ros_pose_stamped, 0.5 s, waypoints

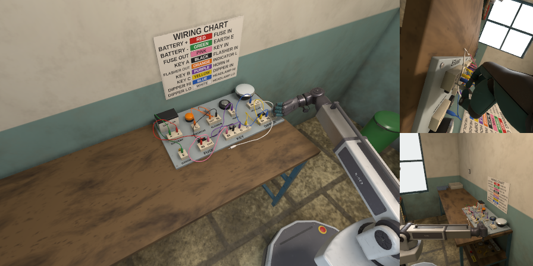R 764 -19 68, 76 52 -39, -56 83 -1, 0, tips 18 37 105, 19 56 103, 7 33 75, -8 30 67, -17 31 60. Base. Camera 158 648 841, 60 -23 -76, -39 -92 -3
pose: {position: {x: 0.7636, y: -0.0186, z: 0.0682}, orientation: {x: -0.246, y: 0.796, z: 0.160, w: 0.530}}
gripper: {position: 0.0000}
thumb: {thumb_x: 0.0183, thumb_y: 0.0371, thumb_z: 0.1045}
index: {index_x: 0.0192, index_y: 0.0563, index_z: 0.1034}
middle: {middle_x: 0.0071, middle_y: 0.0330, middle_z: 0.0748}
ring: {ring_x: -0.0077, ring_y: 0.0296, ring_z: 0.0673}
little: {little_x: -0.0171, little_y: 0.0309, little_z: 0.0600}
base: {forward: 0.0000, left: 0.0000, turn_left: 0.000}

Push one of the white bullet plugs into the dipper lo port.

pose: {position: {x: 0.7622, y: -0.0195, z: 0.0682}, orientation: {x: -0.246, y: 0.796, z: 0.161, w: 0.529}}
thumb: {thumb_x: 0.0188, thumb_y: 0.0415, thumb_z: 0.1020}
index: {index_x: 0.0192, index_y: 0.0543, index_z: 0.1023}
middle: {middle_x: 0.0071, middle_y: 0.0335, middle_z: 0.0771}
ring: {ring_x: -0.0087, ring_y: 0.0296, ring_z: 0.0677}
little: {little_x: -0.0165, little_y: 0.0308, little_z: 0.0621}
